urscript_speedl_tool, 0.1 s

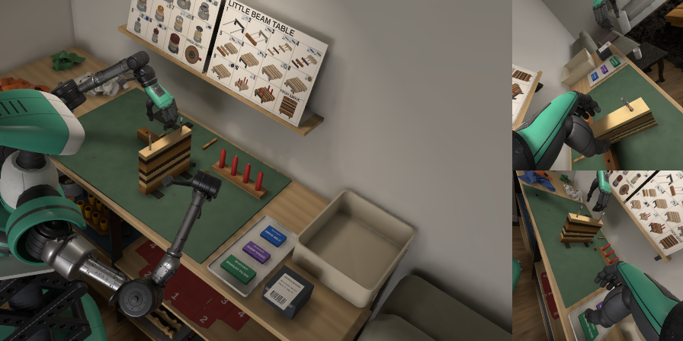R -15 1121 1054, -1 100 -1, 1 1 100, 52, tips 15 13 124, 21 80 126, 4 80 126, -13 81 121, -27 83 109. L -186 1135 1448, 0 100 0, -84 0 55, 53, tips 15 -12 124, 21 -81 126, 4 -81 125, -12 -81 122, -28 -84 110. Base. Camera 2232, 9 67 74, 99 -14 0

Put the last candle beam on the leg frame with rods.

speedl(in_tool([0.000, 0.000, 0.000, 0.00, 0.00, 0.00]), a=5) # right
rq_move(115) # right
set_thumb([0.000, 0.000, 0.000]) # right
set_index([0.000, 0.000, 0.000]) # right
set_middle([0.000, 0.000, 0.000]) # right
set_ring([0.000, 0.000, 0.000]) # right
set_little([0.000, 0.000, 0.000]) # right
speedl(in_tool([-0.138, 0.089, 0.096, -0.04, 0.02, -1.38]), a=5) # left
rq_move(113) # left
set_thumb([0.000, 0.000, 0.000]) # left
set_index([0.000, 0.000, 0.000]) # left
set_middle([0.000, 0.000, 0.000]) # left
set_ring([0.000, 0.000, 0.000]) # left
set_little([0.000, 0.000, 0.000]) # left
set_base([0.000, 0.000, 0.00])
